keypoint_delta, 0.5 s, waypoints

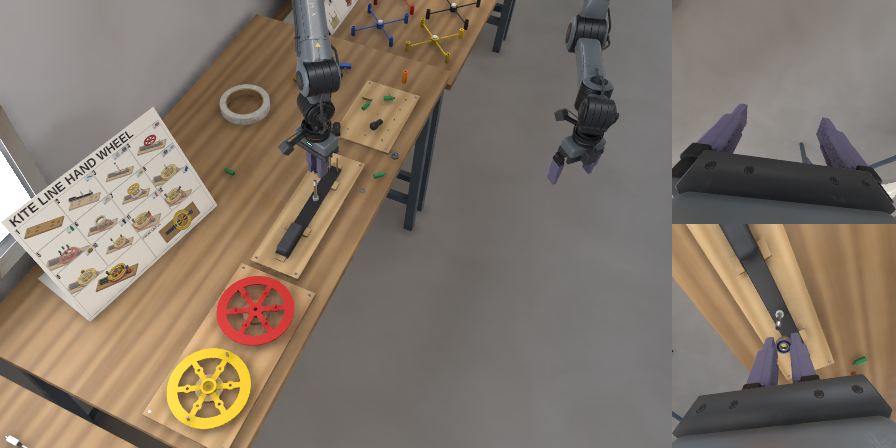R -50 1178 1026, 0 100 0, -76 0 65, 21. L 597 1237 1062, 0 100 0, 94 0 34, 94. Base. Camera 2097, 0 81 59, 100 0 0

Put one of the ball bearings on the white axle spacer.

R502502494482500513514500487 L500500500500500501500500501 B500500500
